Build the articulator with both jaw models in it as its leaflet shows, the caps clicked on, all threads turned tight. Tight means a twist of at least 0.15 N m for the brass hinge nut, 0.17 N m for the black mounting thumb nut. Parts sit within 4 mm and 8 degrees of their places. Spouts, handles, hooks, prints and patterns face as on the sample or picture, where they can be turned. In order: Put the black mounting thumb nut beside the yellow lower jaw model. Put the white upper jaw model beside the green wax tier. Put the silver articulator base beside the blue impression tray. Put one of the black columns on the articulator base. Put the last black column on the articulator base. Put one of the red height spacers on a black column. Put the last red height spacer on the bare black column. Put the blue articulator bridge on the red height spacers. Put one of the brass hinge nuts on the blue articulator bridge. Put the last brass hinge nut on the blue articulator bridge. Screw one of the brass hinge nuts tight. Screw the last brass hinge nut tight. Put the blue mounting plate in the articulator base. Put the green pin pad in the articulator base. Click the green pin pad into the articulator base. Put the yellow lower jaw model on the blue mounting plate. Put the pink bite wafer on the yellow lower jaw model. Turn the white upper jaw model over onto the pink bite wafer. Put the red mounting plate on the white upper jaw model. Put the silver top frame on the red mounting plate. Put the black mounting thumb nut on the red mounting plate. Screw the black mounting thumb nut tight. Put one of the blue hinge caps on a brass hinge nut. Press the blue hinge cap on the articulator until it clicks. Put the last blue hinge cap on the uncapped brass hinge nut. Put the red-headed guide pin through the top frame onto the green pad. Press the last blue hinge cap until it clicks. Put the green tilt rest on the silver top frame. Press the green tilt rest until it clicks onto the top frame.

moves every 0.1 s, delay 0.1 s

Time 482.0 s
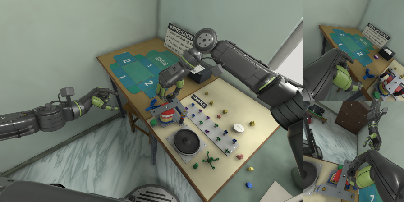C551 R518593336500600499405500469018t515528624i524562626m507561625r490543556l478542551e591562297 L463603338582553520524500403041t515491625i515415625m506456575r490460566l478461560e371553262

hold
hold
hold
hold
hold
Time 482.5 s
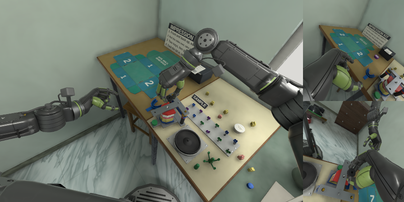C551 R518593336500600499405500469018t516528624i524562626m506561625r490543556l478542551e592562296 L463603337582553520524500403041t515491625i515415625m506456575r490460566l478461560e372553262

R500503499 L500499499
R501508500501500500500
R502513500
R501515500
R501512499
